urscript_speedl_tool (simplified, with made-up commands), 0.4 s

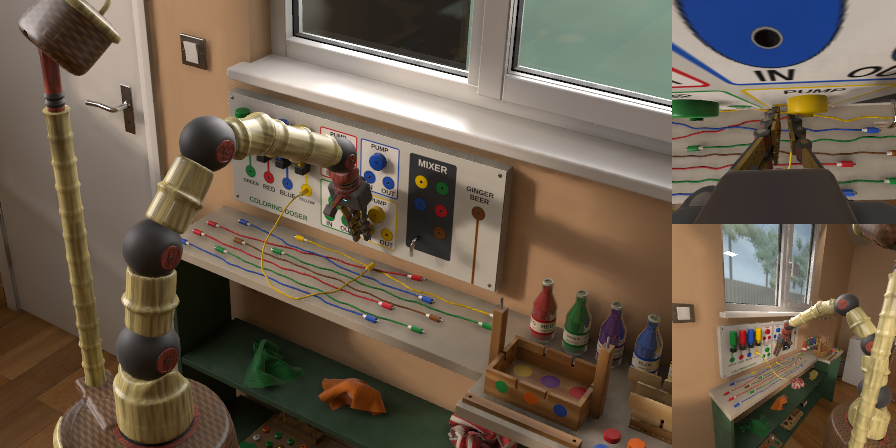R 69 1233 2097, 22 92 32, 82 0 -57, 11. Base. Camera 1346, 0 50 87, 100 0 0

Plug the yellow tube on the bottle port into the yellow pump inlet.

speedl(in_tool([0.000, -0.002, -0.003, 0.00, 0.03, 0.00]), a=5)
rq_move(233)
set_base([0.000, 0.000, 0.000])
